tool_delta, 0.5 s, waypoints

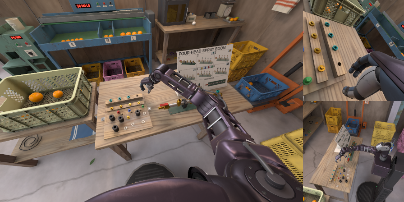R -36 475 454, 0 100 0, -79 0 61, 29, tips 13 19 105, 20 60 105, 6 60 105, -9 34 55, -18 33 50. Base. Head -9 52. Camera 566, 0 79 61, 100 0 0

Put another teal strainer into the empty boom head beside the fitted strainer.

R574595520500499490501t500500499i500501500m500501499r500500500l500500500 B500500500
